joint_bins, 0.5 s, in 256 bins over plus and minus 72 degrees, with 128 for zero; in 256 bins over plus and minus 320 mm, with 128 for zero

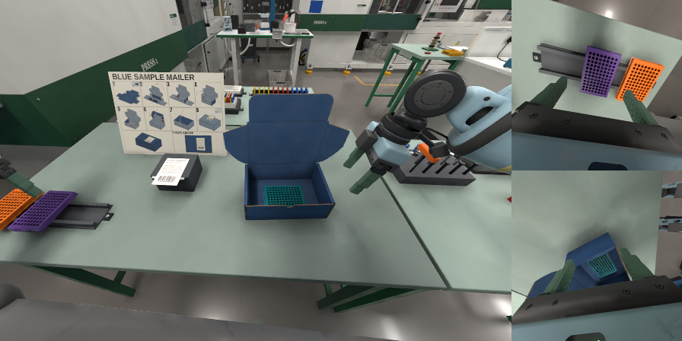R joints 114 49 -76 102 101 -91 -28, 503 -211 144, -3 25 -97, -99 13 7, 84. L joints 136 89 -102 86 90 -97 -1, 399 631 122, 0 -1 -100, -4 100 -1, 103. Torso joints 405. Base. Head 5 46. Camera 194 7 461, 69 6 -72, 9 -100 0

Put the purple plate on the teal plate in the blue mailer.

128 128 128 128 128 128 128 195 123 128 126 127 128 136 126 238 128 128 128 128 128 128
